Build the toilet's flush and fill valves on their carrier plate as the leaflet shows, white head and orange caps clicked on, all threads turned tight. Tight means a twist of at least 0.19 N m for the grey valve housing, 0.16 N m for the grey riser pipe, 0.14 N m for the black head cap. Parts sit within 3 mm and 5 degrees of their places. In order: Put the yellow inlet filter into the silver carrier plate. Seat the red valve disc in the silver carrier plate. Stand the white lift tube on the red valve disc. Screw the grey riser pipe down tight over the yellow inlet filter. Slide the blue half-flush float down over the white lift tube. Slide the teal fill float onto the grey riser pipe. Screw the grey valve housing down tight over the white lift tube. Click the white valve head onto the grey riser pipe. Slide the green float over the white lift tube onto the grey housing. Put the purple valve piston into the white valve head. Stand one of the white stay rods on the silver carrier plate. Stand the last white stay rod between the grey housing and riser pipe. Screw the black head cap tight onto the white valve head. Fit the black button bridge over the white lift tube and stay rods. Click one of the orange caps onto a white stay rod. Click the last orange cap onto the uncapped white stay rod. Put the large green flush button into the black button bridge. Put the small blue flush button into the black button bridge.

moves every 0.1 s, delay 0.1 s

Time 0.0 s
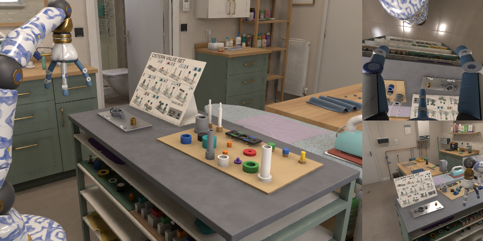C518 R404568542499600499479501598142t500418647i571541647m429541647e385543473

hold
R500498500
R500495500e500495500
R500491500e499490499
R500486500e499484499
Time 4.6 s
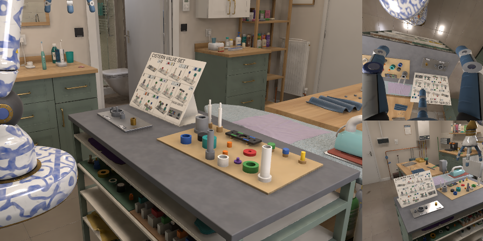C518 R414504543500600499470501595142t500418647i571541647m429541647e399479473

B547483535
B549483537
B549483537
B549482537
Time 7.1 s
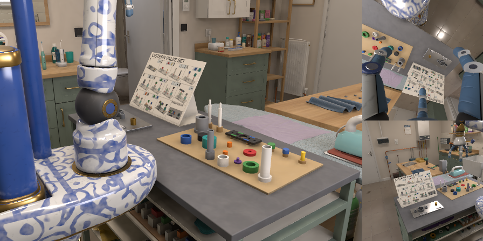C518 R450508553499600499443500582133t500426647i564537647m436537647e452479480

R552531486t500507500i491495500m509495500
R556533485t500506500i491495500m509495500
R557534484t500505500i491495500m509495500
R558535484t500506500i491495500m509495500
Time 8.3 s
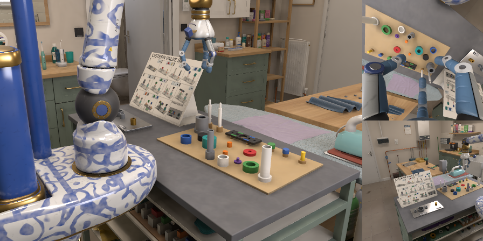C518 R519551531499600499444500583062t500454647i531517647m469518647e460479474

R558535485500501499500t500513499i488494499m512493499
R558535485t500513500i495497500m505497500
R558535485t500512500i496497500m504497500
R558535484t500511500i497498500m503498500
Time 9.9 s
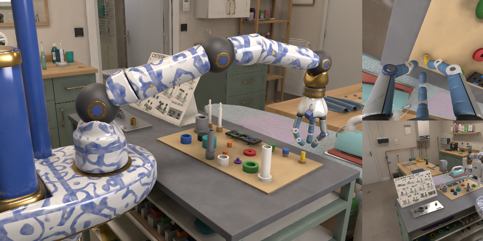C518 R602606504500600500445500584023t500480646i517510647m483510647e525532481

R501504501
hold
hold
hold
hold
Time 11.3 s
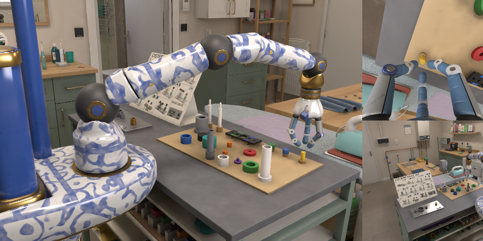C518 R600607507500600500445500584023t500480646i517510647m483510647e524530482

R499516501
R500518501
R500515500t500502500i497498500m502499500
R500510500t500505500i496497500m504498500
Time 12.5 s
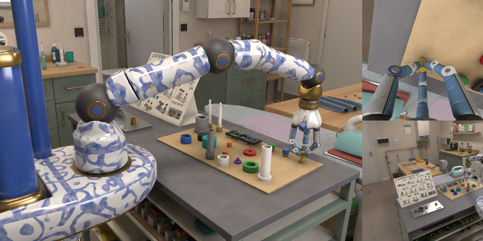C518 R600615507500600500445500584010t500487647i511506647m488507647e525533482

R499489500
R496479502i487493492
R483473510500499500500m513493492
R468473519500498500500
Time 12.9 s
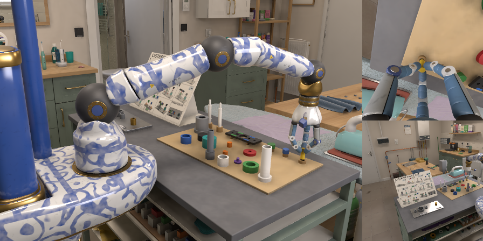C518 R599611508500600500445500584008t500488646i510505646m489506646e524530482

R454480527500496500500
R447489531500495500500
R444496533500494501500
R443498533500494501500
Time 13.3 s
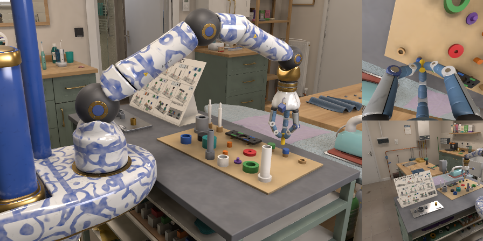C518 R582603518501600500441500581008t500488646i510505646m489506646e513512484

R443499534500493501500
R443498534500492501500
R443499534500492501500
R443499533500492501500
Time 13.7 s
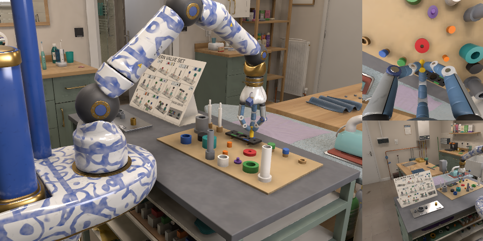C518 R559602533501600500433500574008t500488646i510505646m489506646e501501488

R444499533500491501500m512492493
R443498533500491501500
R443498534500491501500
R443499533500491501500
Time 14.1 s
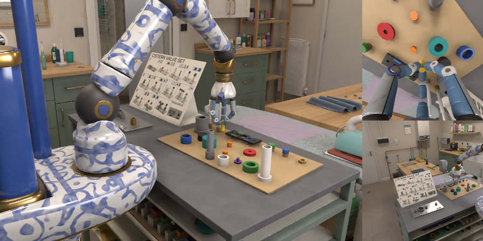C518 R536601548501600500425500566008t500487646i510505646m489506646e491496493

R443499533500491500500
R444499533500491500500
R443498534500491501500
R443498534500491501500
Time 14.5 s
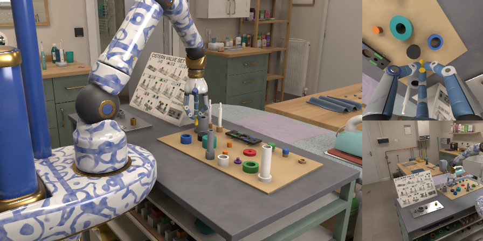C518 R512601563501600500417501555008t500487646i510505646m489506646e483494500

R443499533500491501500
R443499532500492500500
R443499533501492500500
R443499533501493501500
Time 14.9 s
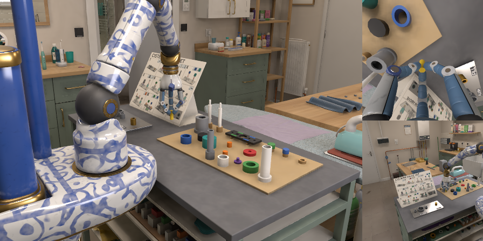C518 R489600578501600500410501544008t500487646i510505646m489506646e476496509

R444499533500493501500
R444499533500494501500
R449500530501495500500
R455501526501496500500
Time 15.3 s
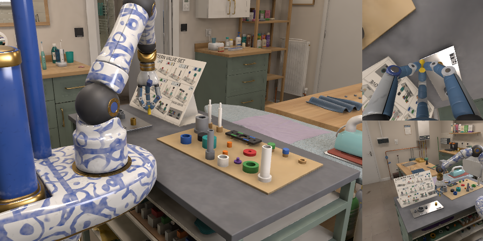C518 R465600593500600499406500535008t500487646i510505646m489506646e469501520

R468504519
R480507512501499501500
R492507505
R497506501
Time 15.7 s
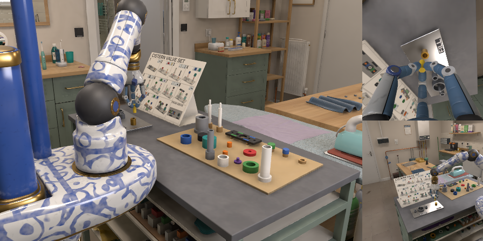C518 R451602602500600500405500531008t500487646i510505646m489506646e463507527

R500504500
hold
Ri488492493
hold
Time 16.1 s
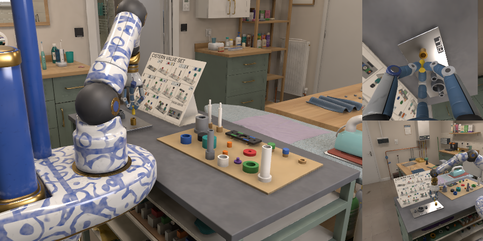C518 R451604602500600500405500531008t500487646i510505646m489506646e463508528

hold
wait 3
R500500499
R500502497
R500503495
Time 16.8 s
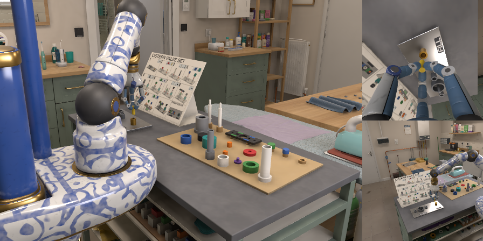C518 R451604602500600500405500531008t500487646i510505646m489506646e463508528

R500503495
R500503495500500501500
R500504496
R500504498
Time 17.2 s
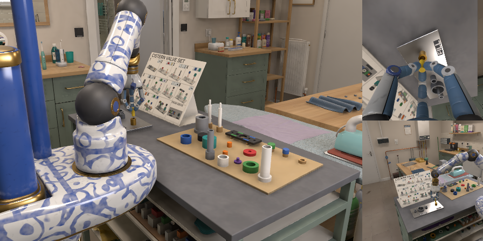C518 R450605600499600500405499531008t500487646i510505646m489506646e463507527

R501504499
R501504500
R500505500
R500505500
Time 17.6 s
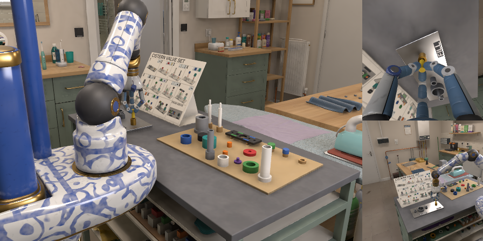C518 R451607599499600500405499531008t500487646i510505646m489506646e464507527

R500505500
R500506500
R500506500
R500505500
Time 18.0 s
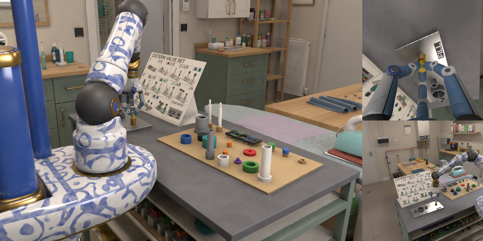C518 R450609599499600500405499531008t500487646i510505646m489506646e464508528

R500505500
R500505500
R500505500
R500505500
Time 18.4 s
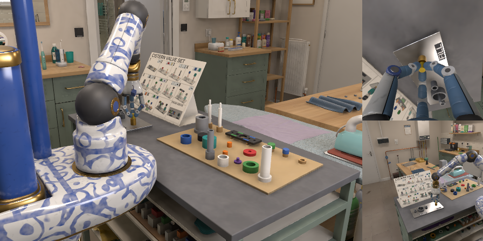C518 R450612599499600500405499531008t500487646i510505646m489506646e464509529

R500506501
R500506501
R500500500
hold
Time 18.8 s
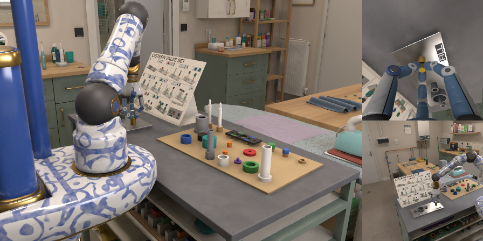C518 R450613599499600500405499531008t500487646i510504646m489506646e464510529

hold
R501500500
hold
hold
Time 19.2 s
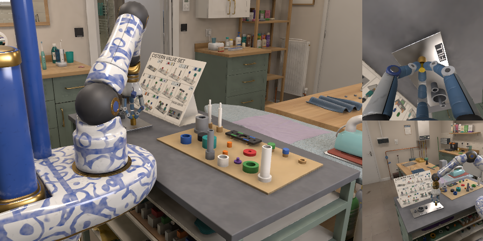C518 R450613599499600500405499531008t500487646i510505646m489506646e464509529

Rt500509496i490495494m510494494
R500500501500501500500t500503499i496498498m504498498
R500500501500502500500t500499500i501500500m499500500
R500500500500502500500t500499500i501500500m499500500
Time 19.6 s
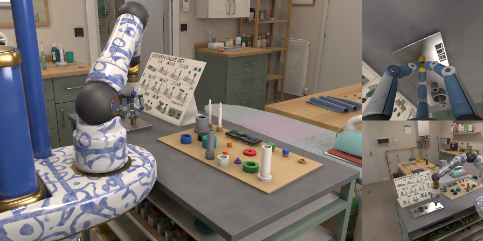C518 R450613599499600500405499532009t500487646i510505646m489506646e464510529

Rt500498500i501501500m498501500
Rt500498500i502501500m498501500
Rt500497500i503502500m497502500
Ri503502500m498501500
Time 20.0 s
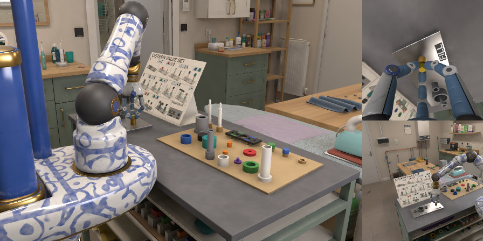C518 R450613599499600500406499533014t500484646i512506646m486507646e464509529

Rt500499500i503502500
Ri503502500m499501500
Rt500499500
Ri501502500
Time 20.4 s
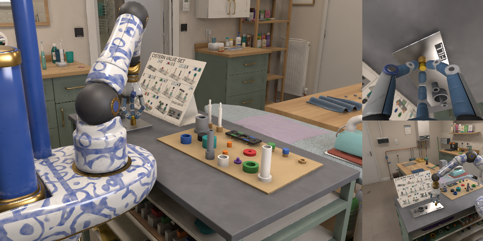C518 R450613599499600500406499533019t500482646i515508646m485508646e464509529

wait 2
Rt500499500m499501500
Rt500491503i508505503m492505503
Rt500470506i526515506m474515506
Rt500451503i544525503m457525503
Rt500450498i546526498m454527498
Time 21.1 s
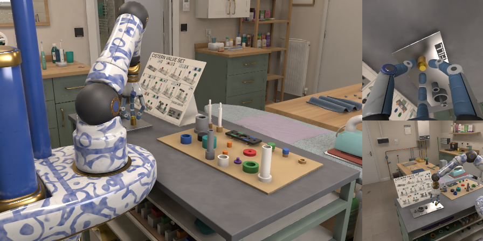C518 R450613599499600500406499533041t500471650i524514649m476514650e464509529

Rt500467495i533519494m467519494
Rt500483495
hold
hold
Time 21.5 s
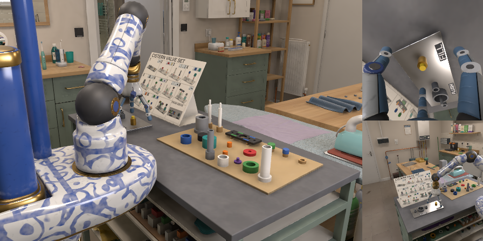C518 R450613599499600500406499533142t500421648i569540647m431540648e464509529

hold
hold
R505490497t500505500i497498500m503499500
R511481492t500511500i492495500m508496500
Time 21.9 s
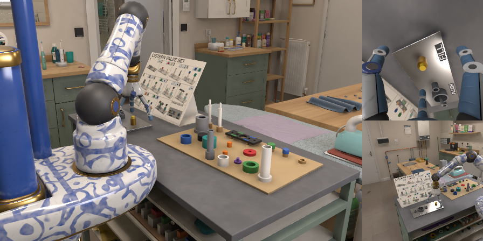C518 R450613599499600500406499533142t500418646i571541646m429541646e464509529

R525480481500503500500t500512500i489494500m511494500
R540485472499505500500t500510500i490494500m510494500
R550491465499507500500t500507500i490494500m510494500
R554497461499509500500t500505500i490494500m510494500
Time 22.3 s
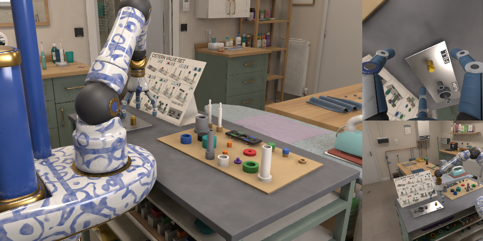C518 R460606592499600501407499537123t500431647i560535647m440535647e468502521

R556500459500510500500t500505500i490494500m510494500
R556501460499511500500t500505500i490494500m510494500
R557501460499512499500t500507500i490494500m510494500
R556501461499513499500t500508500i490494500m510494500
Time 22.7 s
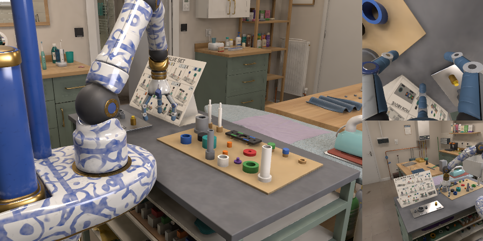C518 R483605575499600501413498550100t500438647i548528647m452528647e475495508

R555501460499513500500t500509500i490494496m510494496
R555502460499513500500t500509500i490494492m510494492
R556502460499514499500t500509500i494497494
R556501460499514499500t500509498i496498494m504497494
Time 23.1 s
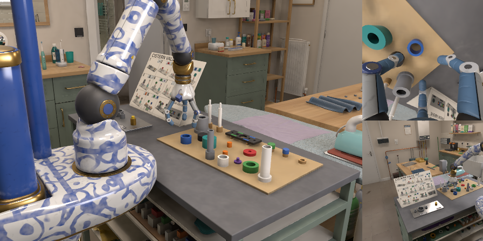C518 R505606557499600501424499565073t500448647i535520643m464521643e481492498

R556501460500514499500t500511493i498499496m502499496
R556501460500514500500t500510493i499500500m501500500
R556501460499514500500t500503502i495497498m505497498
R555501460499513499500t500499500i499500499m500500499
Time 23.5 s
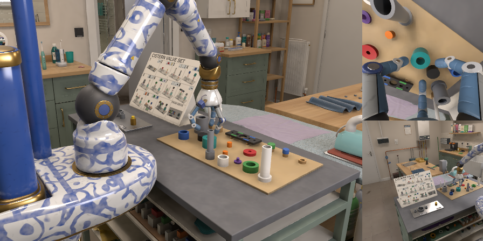C518 R528607540499600501439499579058t500461641i531518637m469518637e488492490

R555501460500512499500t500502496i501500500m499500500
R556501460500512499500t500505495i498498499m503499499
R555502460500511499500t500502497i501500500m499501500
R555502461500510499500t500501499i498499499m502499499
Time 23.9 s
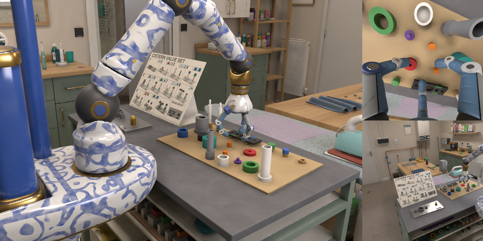C518 R551607522499600501455499589055t500464639i530517637m470517637e497496484

R551505463500508499500t500499498i502501500m498501500
R545509467499507499500
R531513478t500500499
R518515487
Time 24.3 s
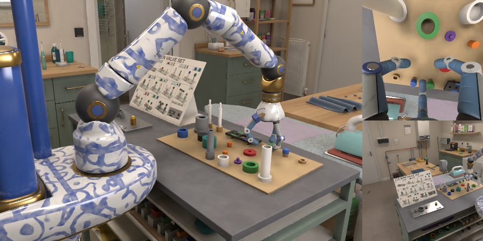C518 R572609506499600500466500594054t500464637i530517637m470517636e508504478

R508513495500500499500
R502509499
hold
hold
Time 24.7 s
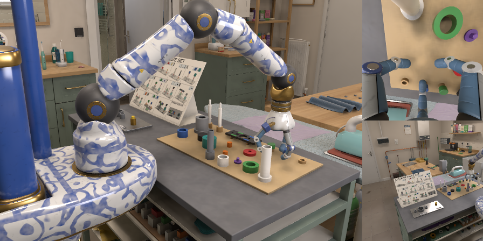C518 R577615502500600500467500594055t500465637i531517637m470518636e512509477

hold
R500500500
B500501500
B500507500
B499519500
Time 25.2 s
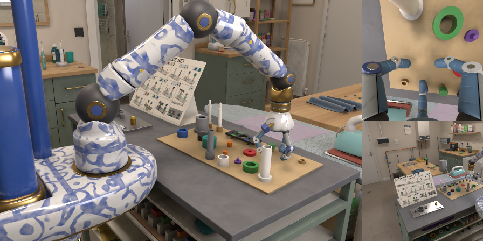C518 R577615502500600500467500594055t500465637i531517637m470518636e512509477

B499531500
B498540499
B498543499
B498542499
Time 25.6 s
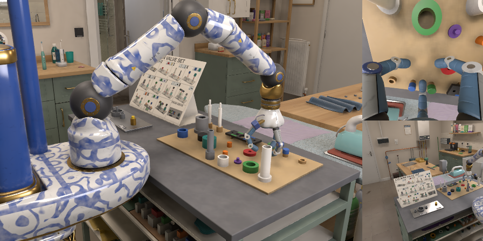C518 R570615512500600500467500594055t500465637i531517637m470518636e505509487

B499537500
B499527500
B499514500
hold
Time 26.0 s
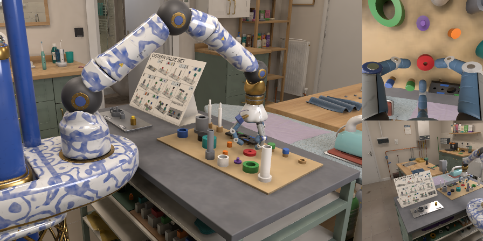C518 R560615524500600500467500594055t500465637i531517637m470518636e496509499

hold
hold
hold
hold
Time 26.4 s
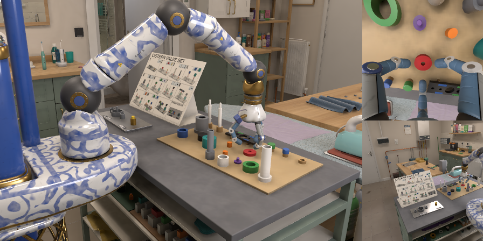C518 R560615524500600500467500594055t500465637i531517637m470518636e495509499

hold
R500501500
R500502501
R500504502
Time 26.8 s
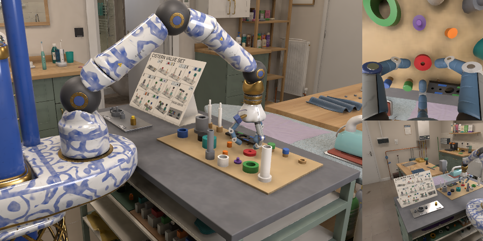C518 R560615524500600500467500594055t500465637i531517637m470518636e495509499

R499505502
R499505501
R500504500
R500505500
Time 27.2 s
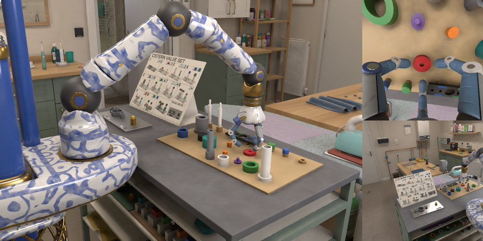C518 R560618525500600500467500594055t500465637i531517637m470518636e496510500

R500505500
R500505500
R500505500
R500505500
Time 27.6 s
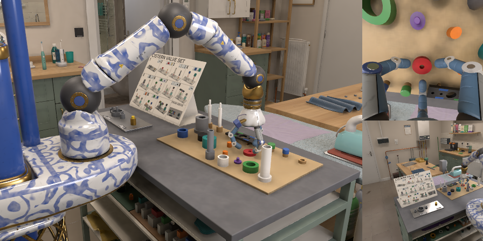C518 R560620525500600500467500594055t500465637i531517637m470518636e497511500

R500505500
R500505500
R500505500
R500505500
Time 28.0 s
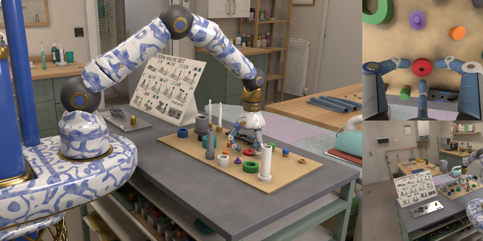C518 R560622525500600500467500594055t500465637i531517637m470518636e497512500

R500505500
R500505500
R500505500
R500500500
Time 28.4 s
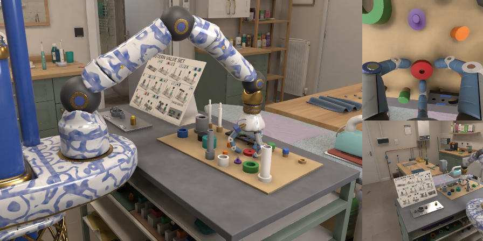C518 R560624525500600500467500594055t500465636i531517636m470518636e498513501

Ri500500501
hold
hold
R500500500
hold
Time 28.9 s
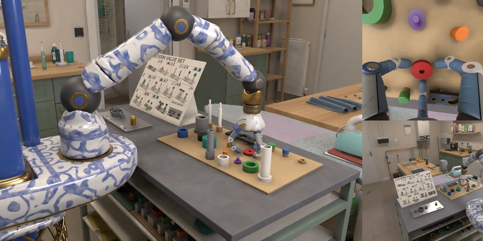C518 R560624525500600500467500594054t500465637i531517637m470518636e498513501

Rt500502498i497499496m503498496
Rt500505496i496498496m504497496
Rm504497497
Ri496498499m504498499
Ri496498500m505498500
Rt500501500i496497500m504498500
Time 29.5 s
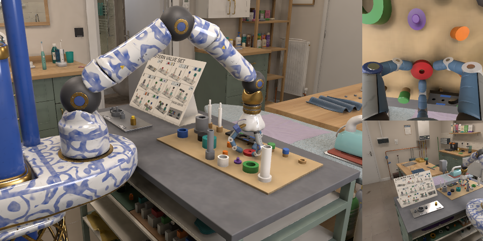C518 R560624525500600500467500594045t500470633i527515633m474515633e498513501

Rt500502500i496497500m504497500
Ri495497500m504497500
Rt500499500i498499499m502499499
Rt500502499i495497497m505497497
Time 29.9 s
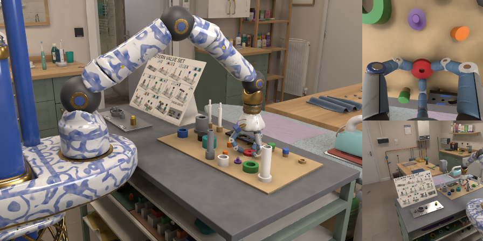C518 R560624525500600500467500594039t500470633i523513633m478513633e498513501

Rt500505497i491495494m509496494
Rt500506497m508496495
Ri494496497m506496497
Ri493496496m507496496
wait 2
R499490501
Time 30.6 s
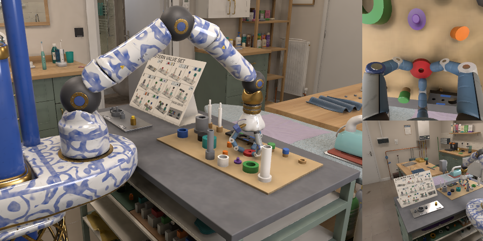C518 R560624525500600500467500594037t500470633i522512632m479512632e498513501

R497478502
R487467509500499500500
R477464517500498500500
R464470527500496501500
